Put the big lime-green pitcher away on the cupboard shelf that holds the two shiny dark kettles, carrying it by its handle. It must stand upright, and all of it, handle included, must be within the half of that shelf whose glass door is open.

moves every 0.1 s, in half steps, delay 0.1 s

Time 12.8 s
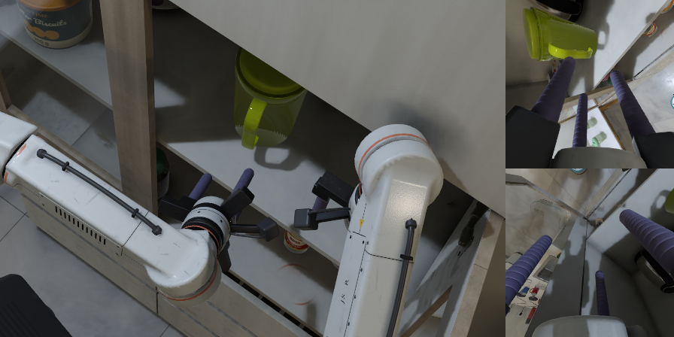C564 R558776352500600500418500557116e536763270 L517807388528560575529569434064e413764386

hold
hold
hold
hold
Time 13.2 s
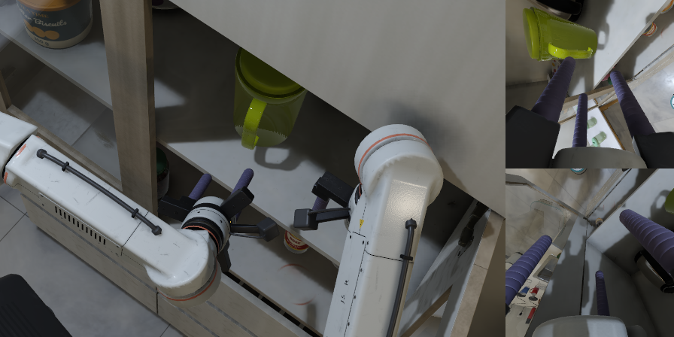C564 R558776352500600500418500557116e536763270 L517807388528560575529569434064e413764386

hold
hold
hold
hold
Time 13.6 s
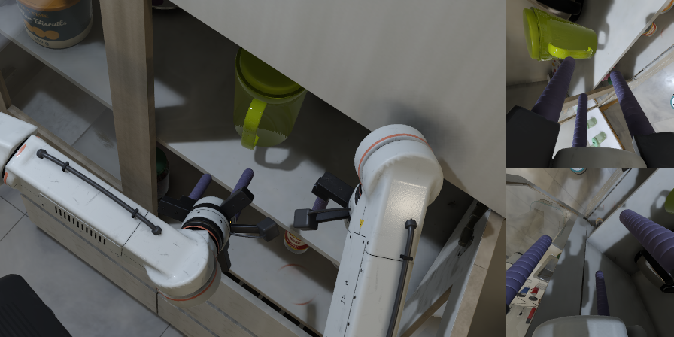C564 R558776352500600500418500557116e536763270 L517807388528560575529569434064e413764386

done
